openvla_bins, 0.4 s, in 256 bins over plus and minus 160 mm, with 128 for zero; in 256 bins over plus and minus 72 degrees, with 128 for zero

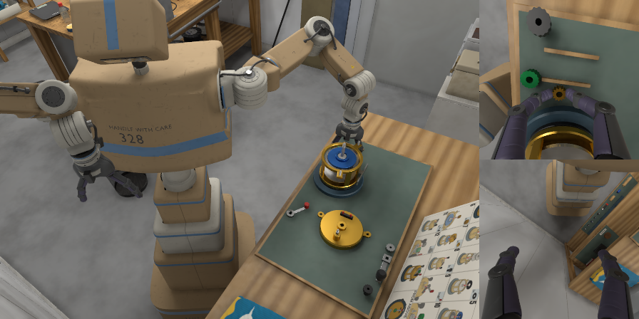R -337 95 921, 8 67 74, 100 -7 -5, 126, tips 0 -74 146, 0 74 147. L 388 -21 1295, 8 67 74, 92 24 -32, 17, tips 0 18 145, 0 -16 146. Base. Camera 999, -8 -67 -74

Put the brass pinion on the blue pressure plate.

128 128 128 128 128 128 255 128 128 128 128 128 128 127 121 121 128 128 128 6 128 128 128 128 128 128 128 128 128
